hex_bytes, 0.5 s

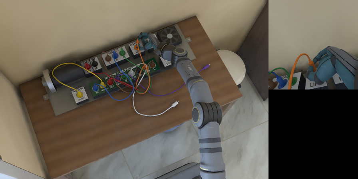R -3 1339 719, -89 46 0, -1 -3 100, 3, tips 16 28 90, 15 48 91, 5 38 52. Base. Camera 1424, -1 94 35, 100 1 0

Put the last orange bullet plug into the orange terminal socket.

74F7FD8A77F58EE7FBFFF800800800800800800800800800800800800
